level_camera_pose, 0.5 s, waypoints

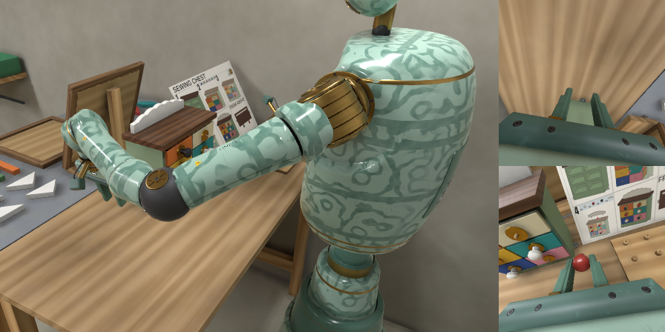R 14 572 1184, -71 59 37, 50 5 87, 28. L -303 572 822, 12 97 23, -90 0 45, 35. Base. Camera 716, 2 49 87, 100 -5 0
R504643546429559537550505587028 L424643456512597523410500545035 B500500500

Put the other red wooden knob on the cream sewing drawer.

R487635528413525543545501589018
